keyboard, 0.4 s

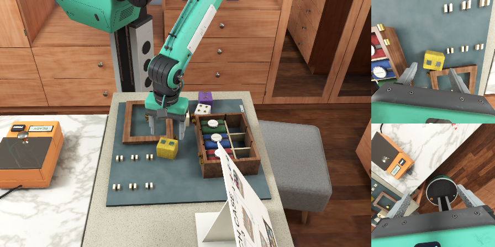R -575 449 925, 0 100 0, -84 0 54, 110. L -43 698 759, 0 100 0, -97 0 25, 74. Base. Camera 796, 1 66 75, 100 -1 0

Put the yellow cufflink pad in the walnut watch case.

L> a1 f36 w1
